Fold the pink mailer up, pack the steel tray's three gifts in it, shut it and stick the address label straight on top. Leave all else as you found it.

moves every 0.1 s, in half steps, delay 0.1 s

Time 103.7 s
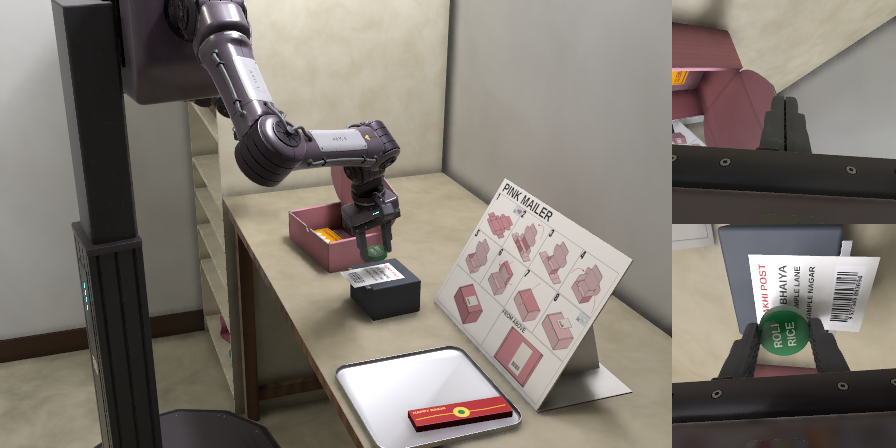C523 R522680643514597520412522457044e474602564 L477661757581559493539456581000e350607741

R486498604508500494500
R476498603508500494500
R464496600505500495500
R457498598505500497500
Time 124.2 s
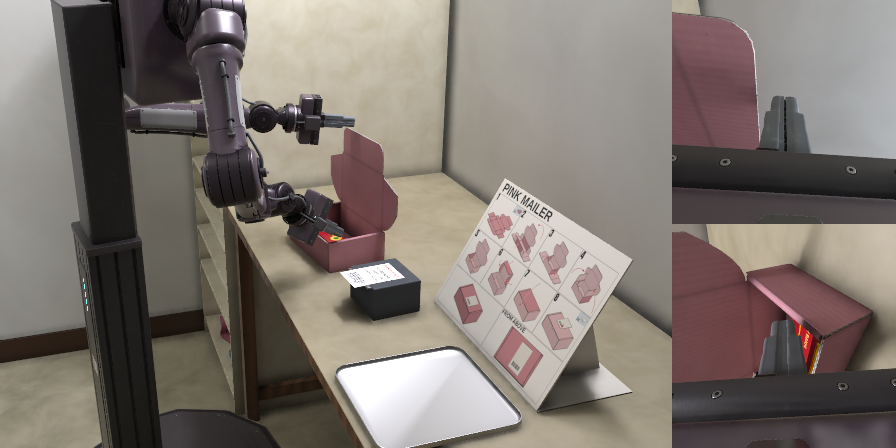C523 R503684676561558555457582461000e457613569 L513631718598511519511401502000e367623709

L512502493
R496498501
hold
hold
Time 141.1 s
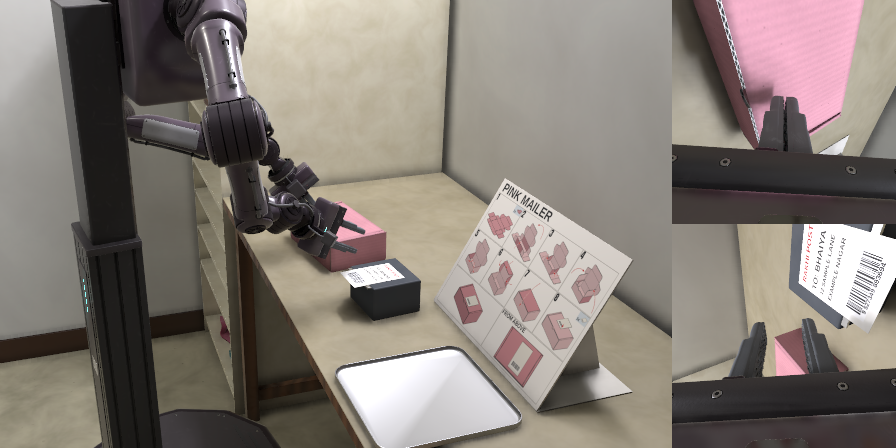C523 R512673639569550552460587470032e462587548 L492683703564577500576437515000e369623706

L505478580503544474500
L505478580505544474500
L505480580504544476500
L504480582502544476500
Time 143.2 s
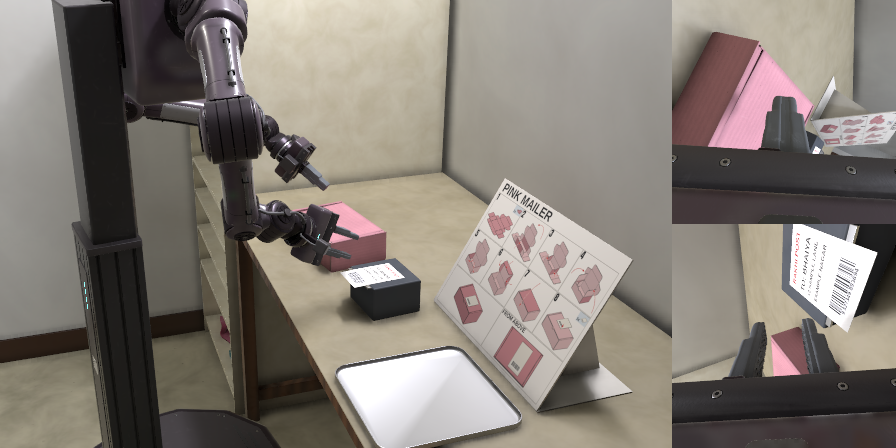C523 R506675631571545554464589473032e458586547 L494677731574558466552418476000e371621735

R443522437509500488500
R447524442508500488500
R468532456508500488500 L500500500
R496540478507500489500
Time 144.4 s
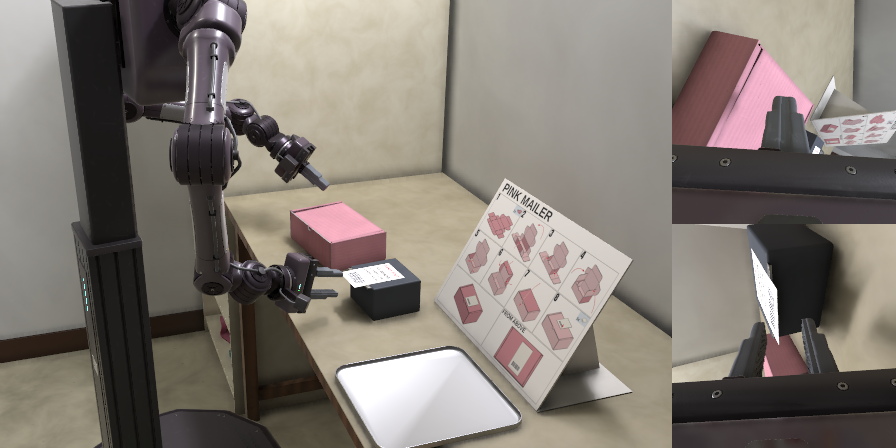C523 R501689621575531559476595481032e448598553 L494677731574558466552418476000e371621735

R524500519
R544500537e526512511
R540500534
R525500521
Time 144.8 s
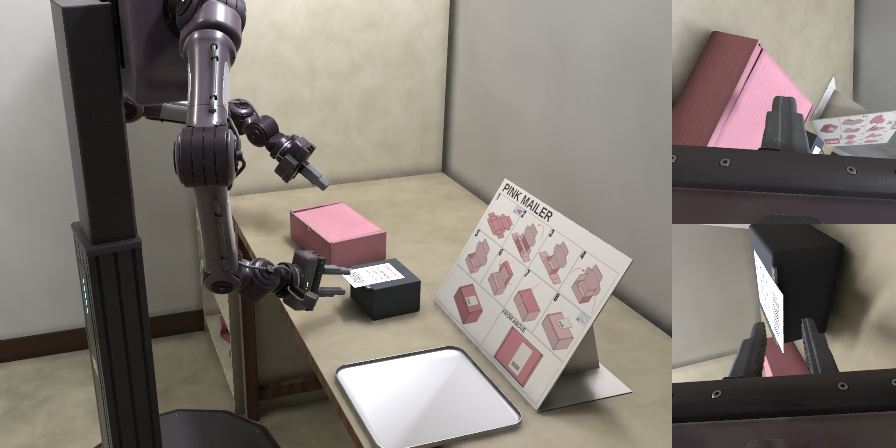C523 R507689625575531559476595481032e451599554 L494677731574558466552418476000e372621735

R510498509
R501496502
hold
R498500499500500500468
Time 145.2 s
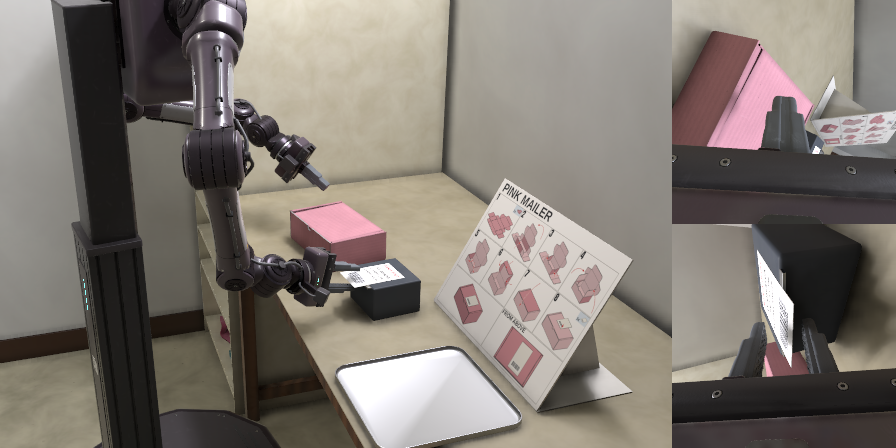C523 R510689628575531559476595481032e453600555 L494677731574558466552418476000e371621735

hold
hold
hold
hold
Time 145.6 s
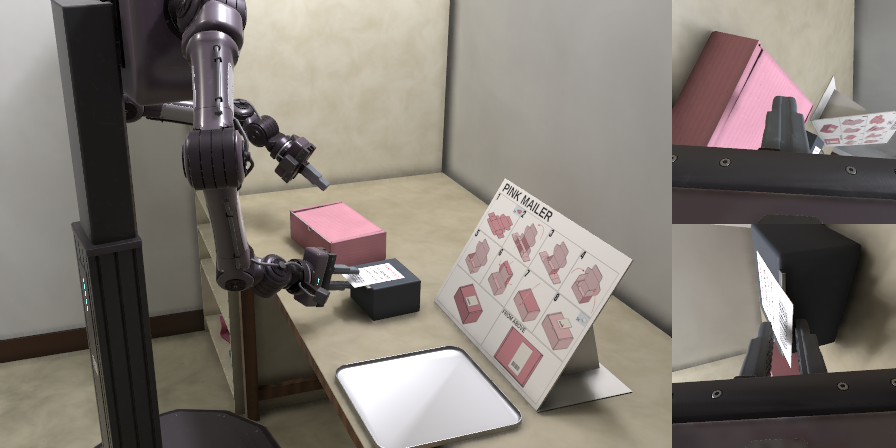C523 R510689628575531558476595481013e453600555 L494677731574558466552418476000e371621735

hold
R496504499498500501500
R496500499
R493486496
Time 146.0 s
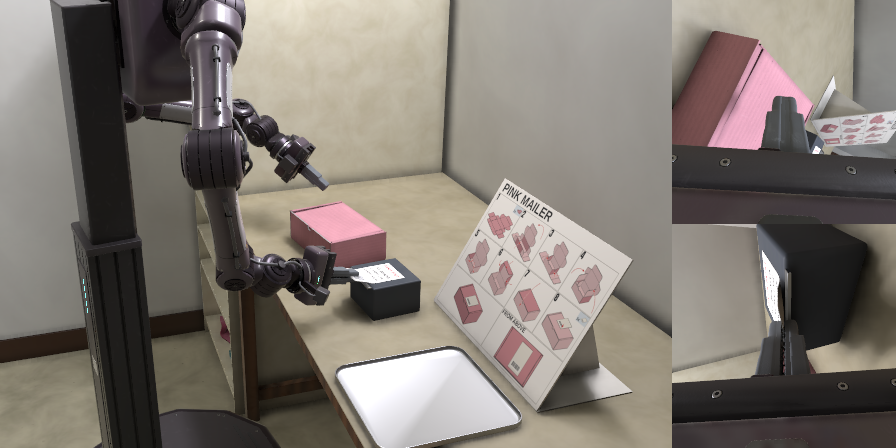C523 R511688628575530559476596483000e452600555 L494677731574558466552418476000e372621735

R477454485
R458426470
R452414464
R457416467
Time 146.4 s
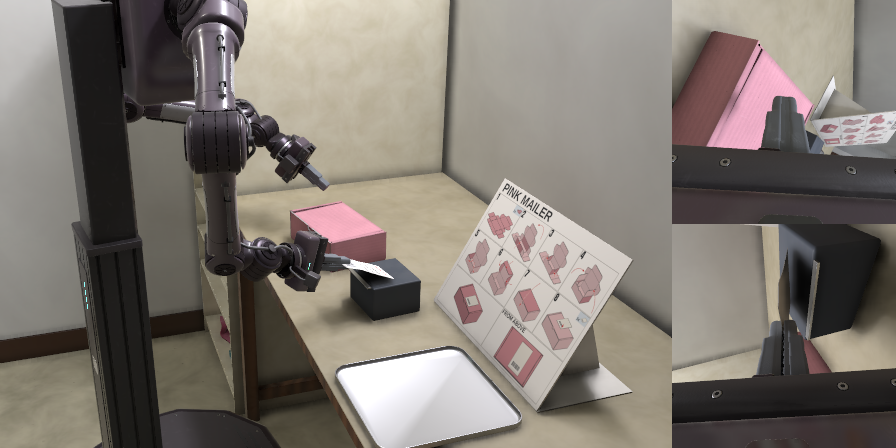C523 R503674623575531558475595481000e456587547 L494677731574558466552418476000e371621735

R476448483
R493482496
hold
hold
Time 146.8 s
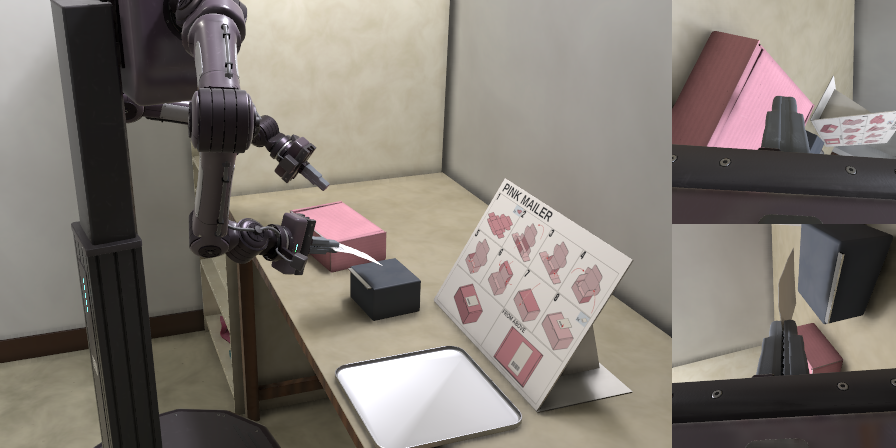C523 R501668621575531558475595481000e458582545 L494677731574558466552418476000e372621735

hold
hold
R496498499
R494498498
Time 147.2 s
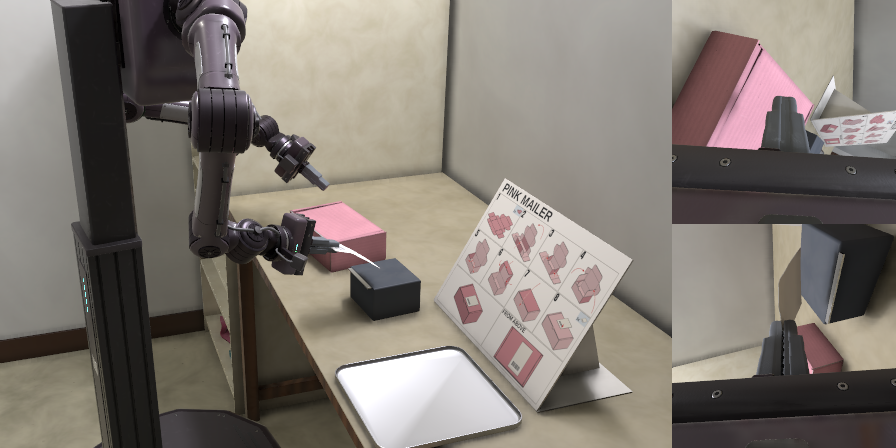C523 R500668620575531558476595481000e457582545 L494677731574558466552418476000e371621735

hold
hold
hold
R518498540500498500500
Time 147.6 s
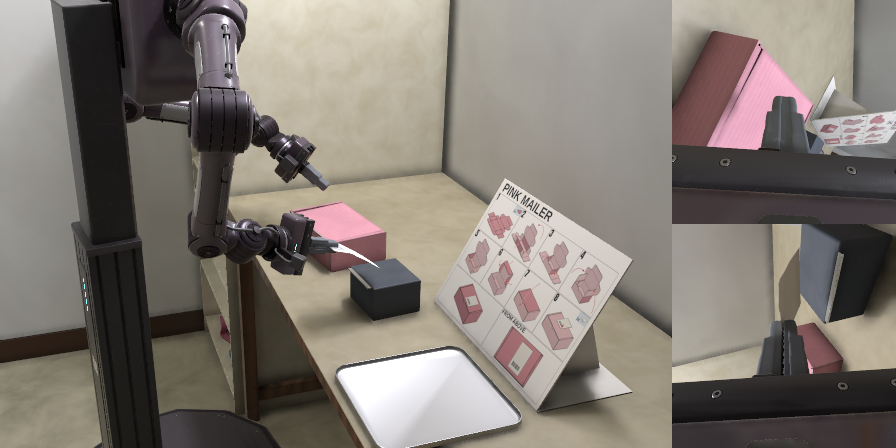C523 R500668620575531558476595481000e457582545 L494677731574558466552418476000e372621735

R538496579500496500500
R546494596500494500500
R542496597500494500500
R536496595500494500500
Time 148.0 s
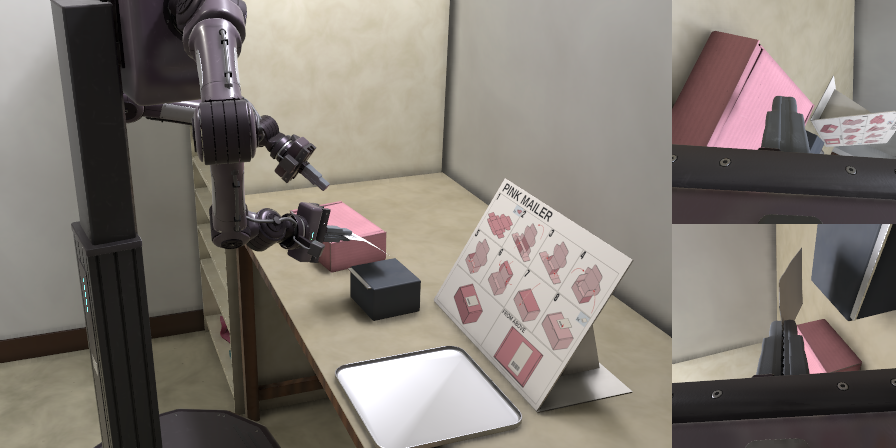C523 R508667637573531561476595481000e458587547 L494677731574558466552418476000e372621735

R525496596500494500500
R502500598
R479504598500496500500
R463504596
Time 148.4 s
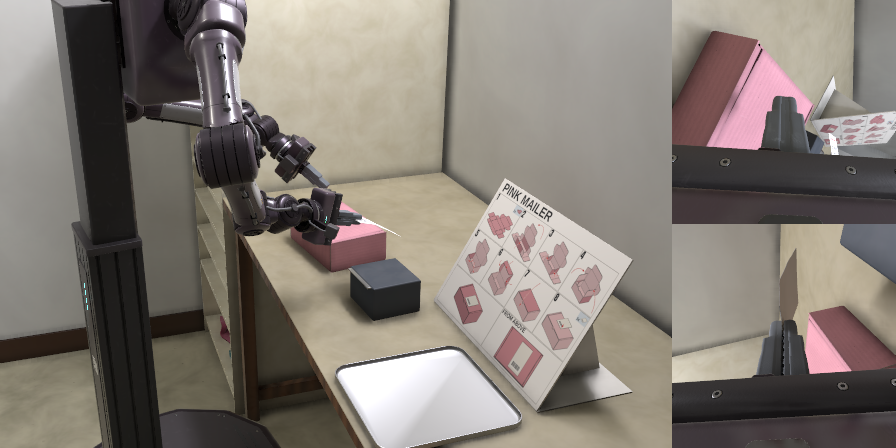C523 R511667661571531563477595480000e456602557 L494677731574558466552418476000e371621735

R456506594
R452508593
R452508593e476552566
R454508591500498500500
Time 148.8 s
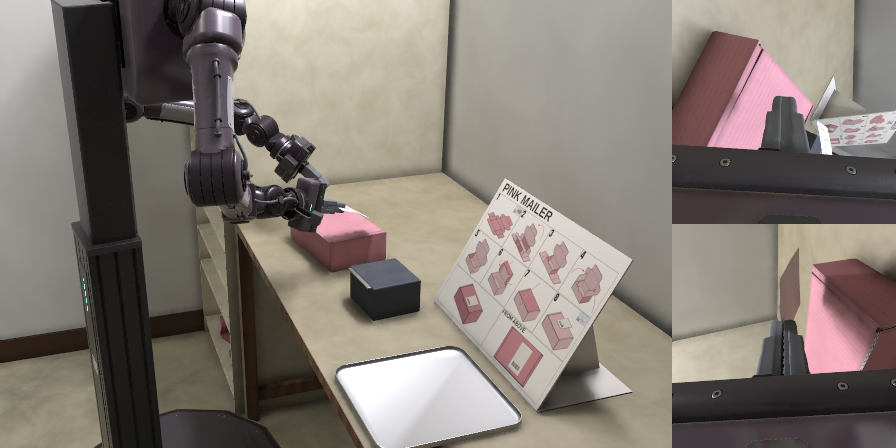C523 R501669682571530564477595480000e449615571 L494677731574558466552418476000e371621735

R458516586
R466544565
R479570540
R488570515
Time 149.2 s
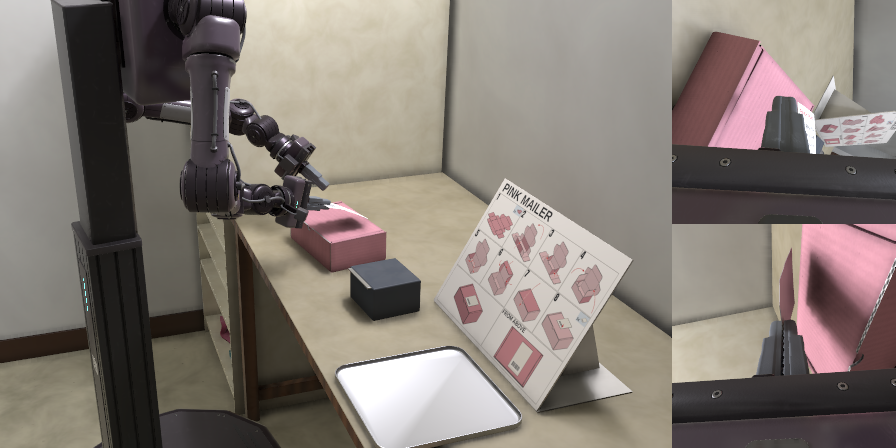C523 R494679697570530564478595479000e444623586 L494677731574558466552418476000e371621735

R496552501
R499528496
hold
hold
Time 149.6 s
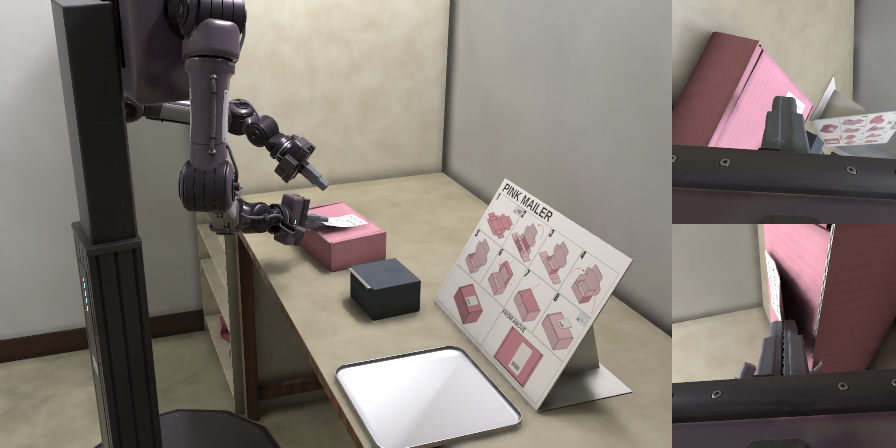C523 R494686698570530564478595480000e443624590 L494677731574558466552418476000e371621735

hold
R498500499
hold
L512502480
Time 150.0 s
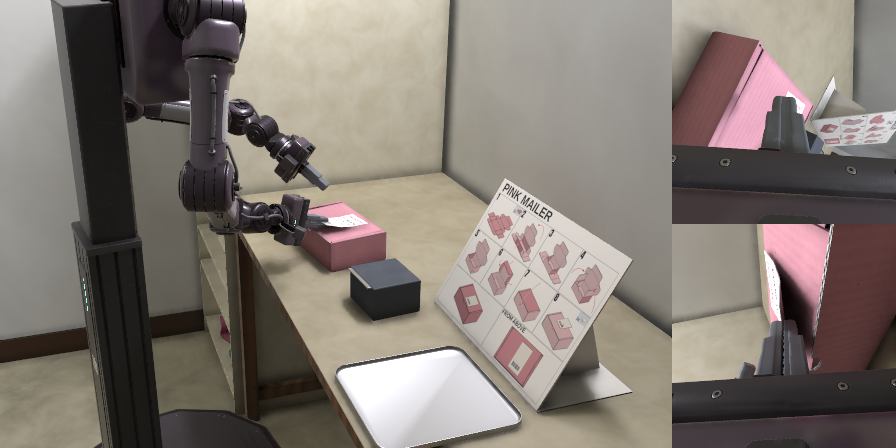C523 R494686698570531564477595479000e443624590 L494677731574558466552418476000e371621735

L533508449
L549512426
L555514422
L553514421
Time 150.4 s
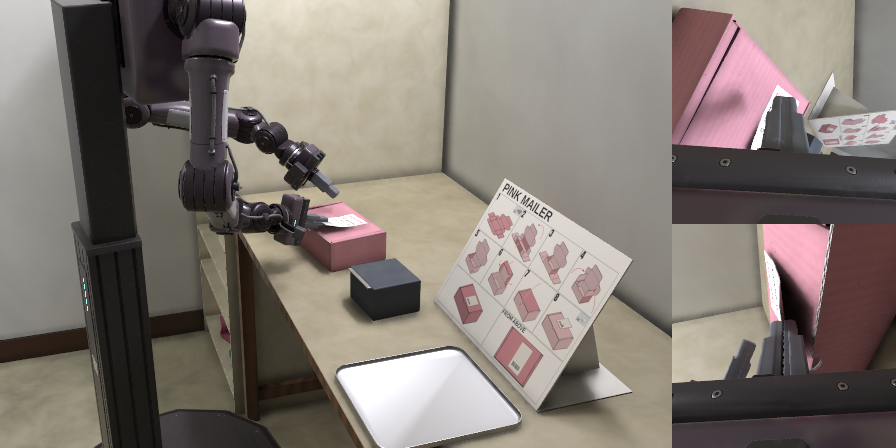C523 R494686698570531564477595479000e443624590 L502679720574557466552418476000e376623732

L552514423e545518456
L539518440
L517526469498500499500
L502530494
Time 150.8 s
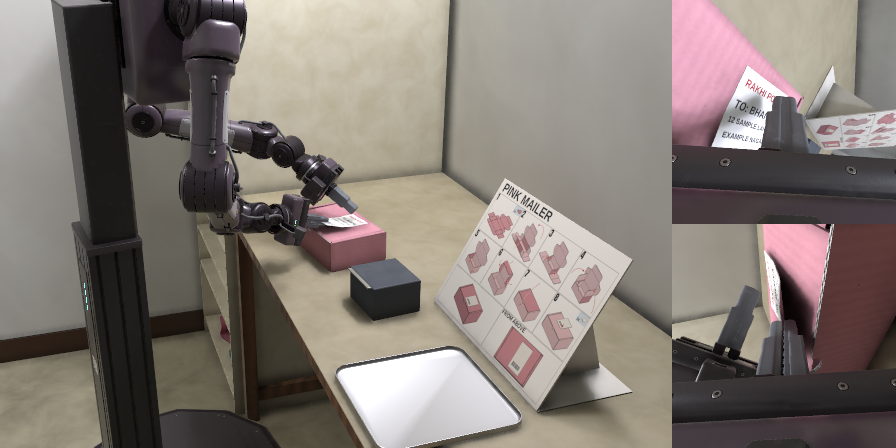C523 R494686697570531564477595480000e443624590 L512684705574557466552418476000e387627723

L496528501
L496518501
hold
R498498499500498500510
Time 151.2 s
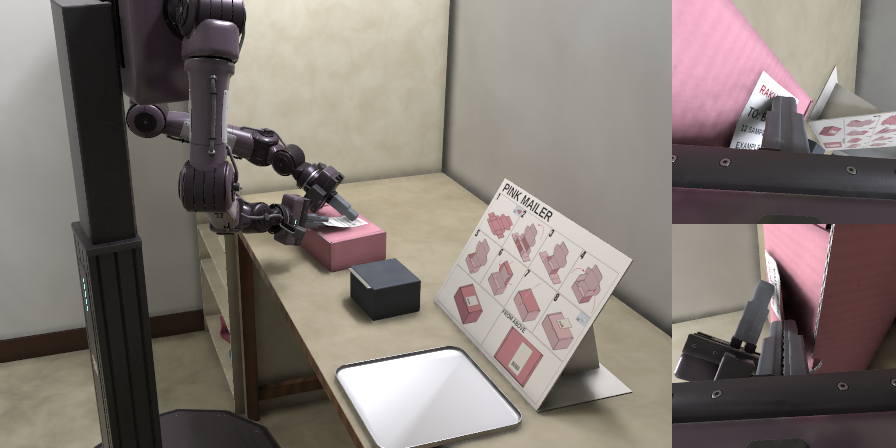C523 R494686698570530564477595480000e443624590 L512687705575556465551417477000e387627723

R498494499498500499509
R498494499498500499500
hold
hold
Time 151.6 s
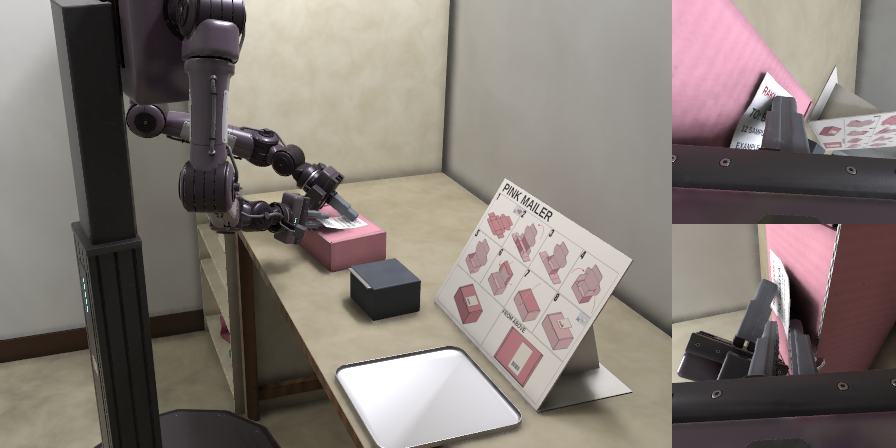C523 R494685698570531564477595479008e443624590 L512687705575556465551417477000e387627723

hold
R492498492
R477498477
R467500468
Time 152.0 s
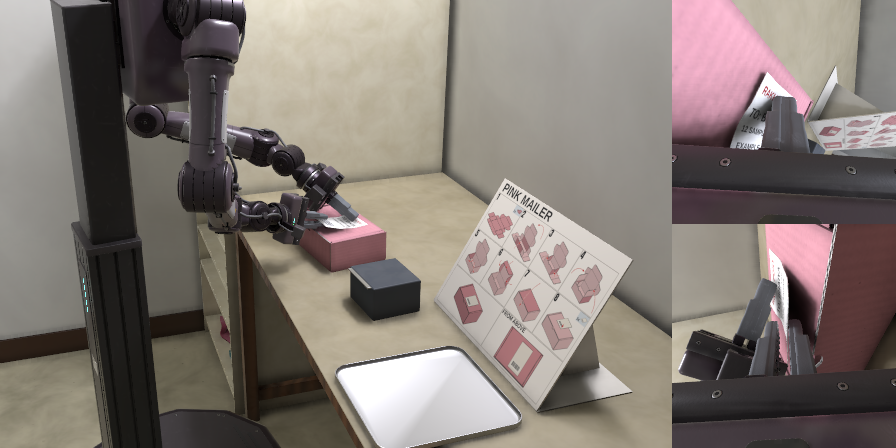C523 R492685695570531564477595479009e442624588 L512687705575556465551417477000e387627723

R465498468
R481494486500500500491
R526486528500500500500
R544492543 L499510504501498502500
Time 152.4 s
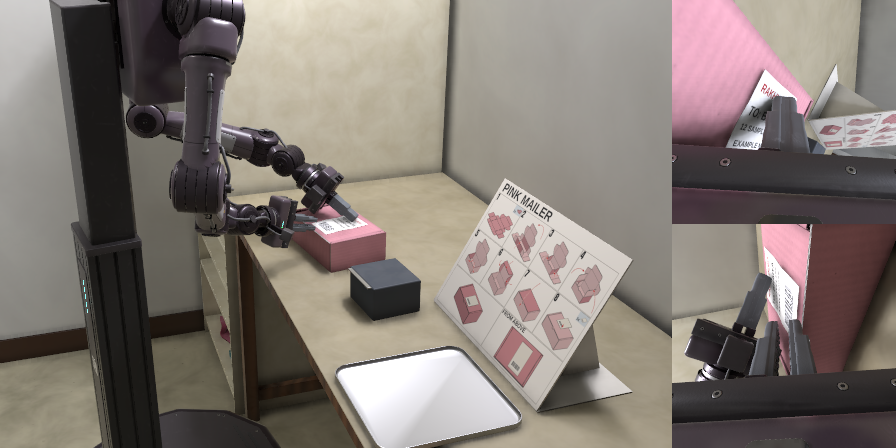C523 R490684694570531564477595479009e442623586 L512687705575556465551417477000e388627723

R529512529
R511526511
R504526501
R501516498 L497502503
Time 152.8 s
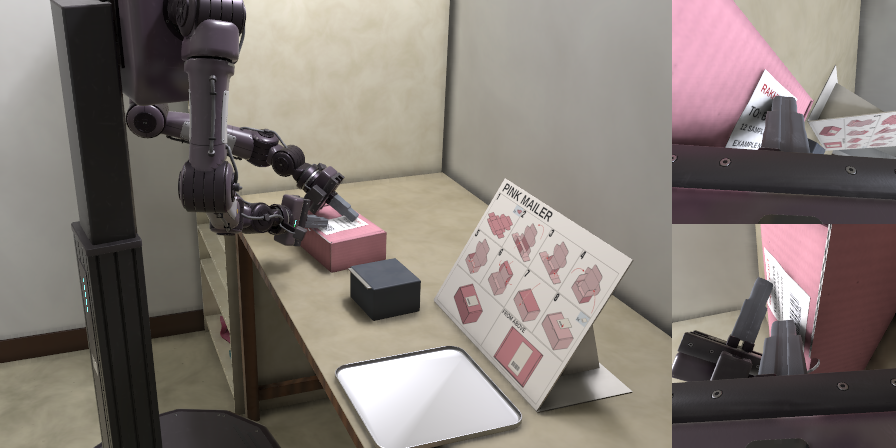C523 R494687698570530564478595479000e443625591 L512687705575556466551417477000e388627723

L497488503
L490480499
L478482490
L467494483
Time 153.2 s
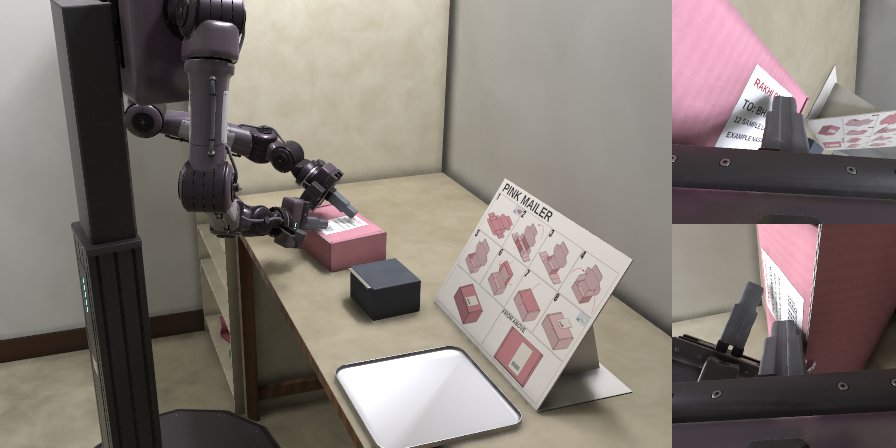C523 R494688698570530565478595480000e443625591 L510684704575557466552418477000e384627723

L465502482
L473512486
L485524494
L497524497
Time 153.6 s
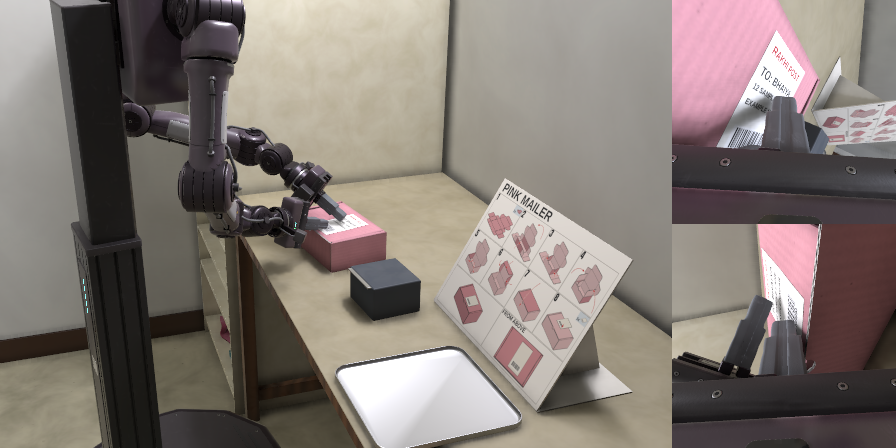C523 R494688698570530565478595480000e443625591 L504687702575557466552418477000e380626722

hold
hold
hold
R498488499 L498488499e496500493
R502466492497498503540 L495468505499500502540
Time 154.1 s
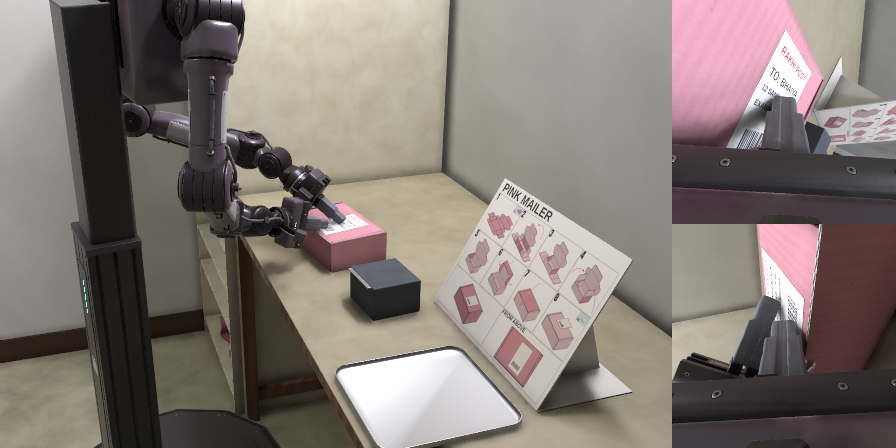C523 R494688698570530564478595480000e443625591 L504687702575557466551418477000e379626721

R514452462499500502540 L472456528500500500540
R522454427500500500540 L442460553500500500540
R526454412501500498540 L426462565500500500540
R528454412501500498540 L428464567500500500540e441470534
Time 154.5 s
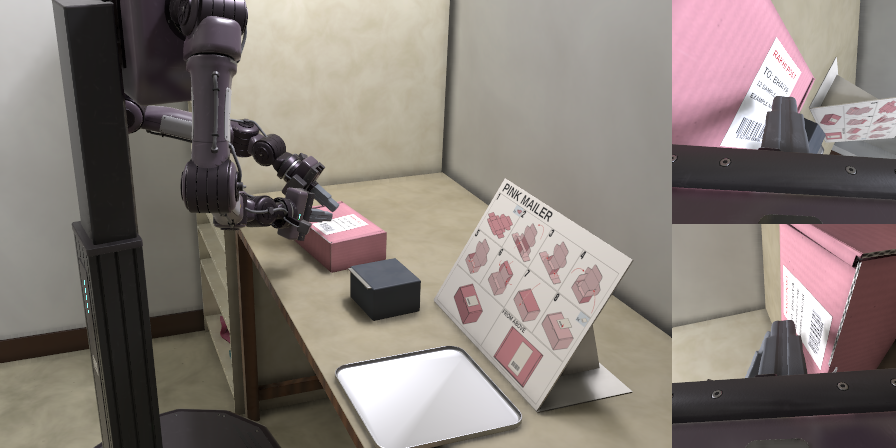C523 R498678687570532564477595478010e447618575 L496679710575557466552418477000e368622727

R532456413500500500540 L431466568500500500540e444468530
R534456414500500500528 L434466567500502500538e445464533
R533456411 L432464566
R527458418 L430466568
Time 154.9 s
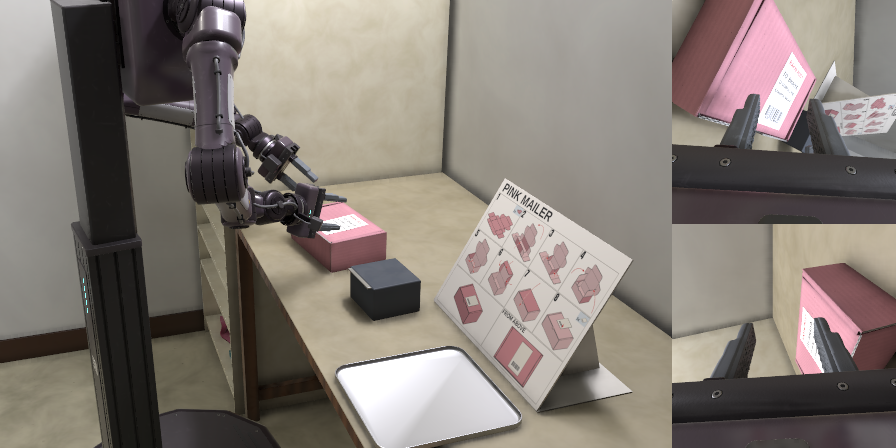C523 R505668668569532565477595478060e455604559 L481671725575557466552418476057e356614734

R516474450 L430466568
L435468563
R500498500 L460480539
hold
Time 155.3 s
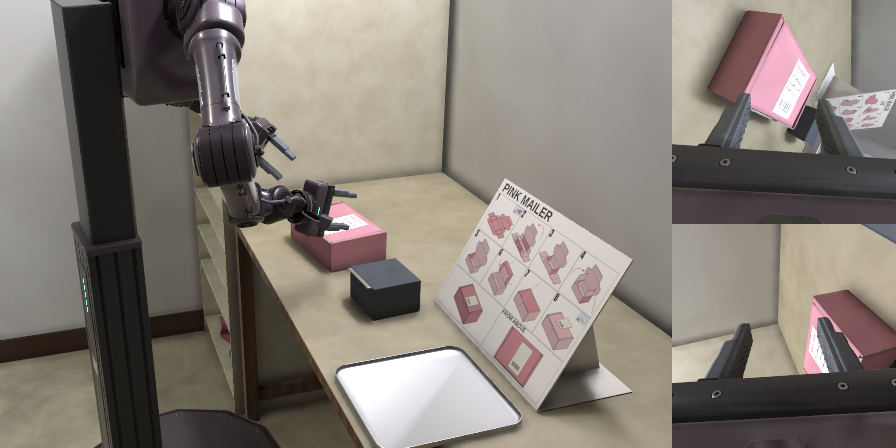C523 R508664659570531565477595478060e457598554 L467664739574557466552418476060e346604740

hold
hold
hold
hold
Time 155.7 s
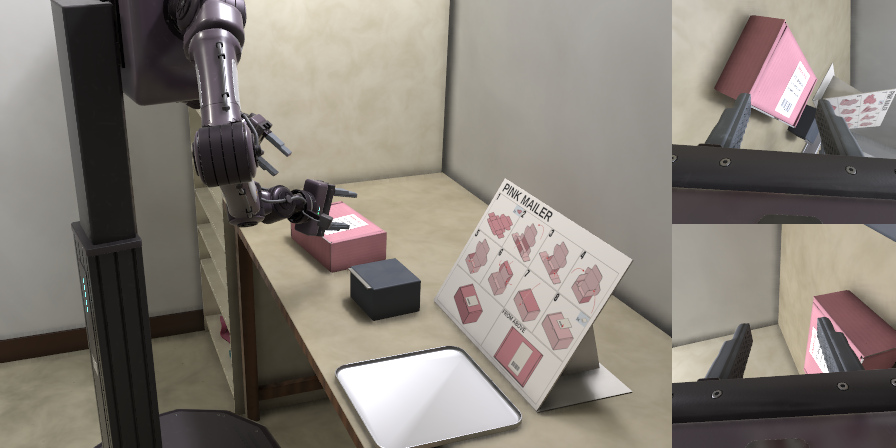C523 R508664659570531564477595478060e457598554 L467664739574557466552418476060e347604740

L496498499
L497498497
hold
hold
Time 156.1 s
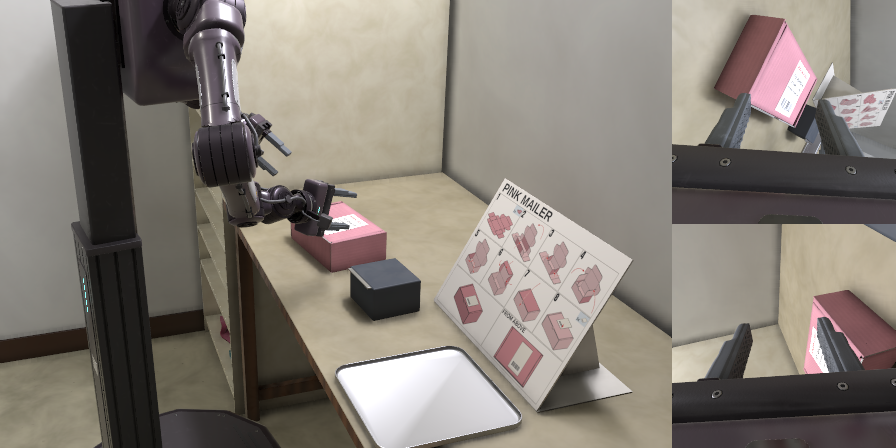C523 R508664660570531564477595478060e457598554 L466664739574557466552418476060e346604740

L498500499
hold
hold
hold
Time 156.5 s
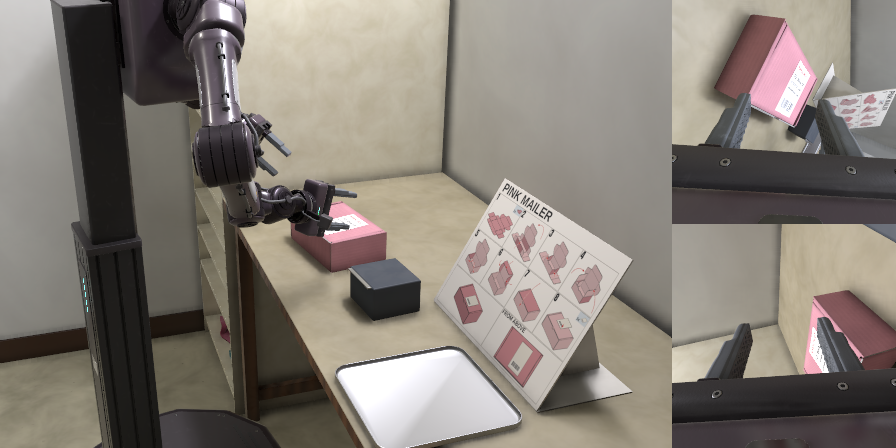C523 R508664660570531564477595478060e457598554 L466664739574557466552418476060e346604740

hold
hold
hold
hold
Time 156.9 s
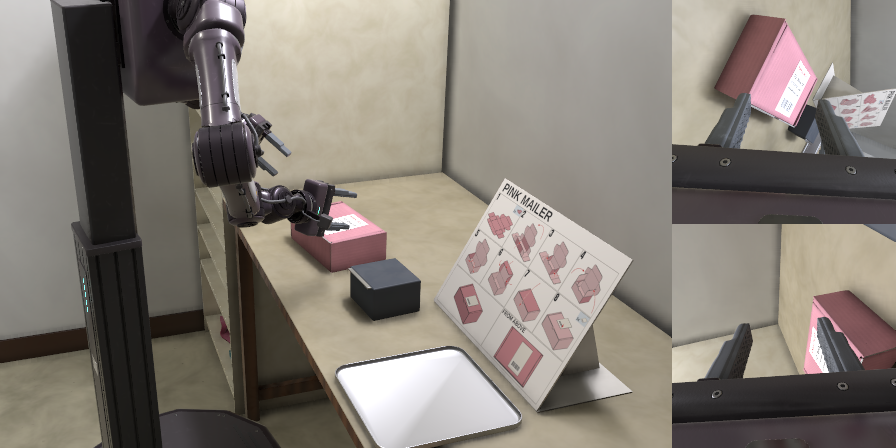C523 R508664660570531564477595478060e457598554 L466664739574557466552418476060e346604740

done
